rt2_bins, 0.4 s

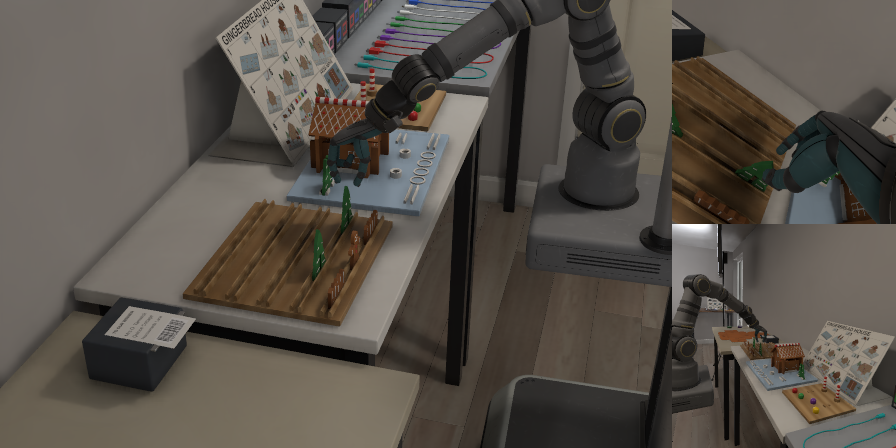R 493 242 950, 2 21 -98, 100 -10 0, 14, tips 13 20 105, 13 55 105, 5 36 62. Base. Camera 104 1679 1734, 24 -83 -51, -96 -26 -2

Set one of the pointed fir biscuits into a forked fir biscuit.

0 128 128 125 128 128 128 230 128 130 127 128 127 127 128 129 127 128 128 128
